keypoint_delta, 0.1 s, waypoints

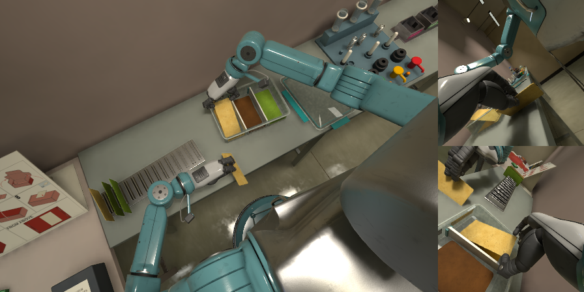R -26 726 403, 4 100 1, -92 4 -38, 33, tips 15 14 109, 16 79 109, 6 44 66. L -3 739 183, 57 77 30, -64 64 -43, 0, tips 15 -40 125, 21 -53 126, 4 -55 125. Base. Camera 786, -5 94 33, 100 5 0

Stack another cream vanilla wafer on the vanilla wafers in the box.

R501506497486501494514499506t500504499i500497499m500500500 L500499500t501494498i500504499m500501500 B500500500
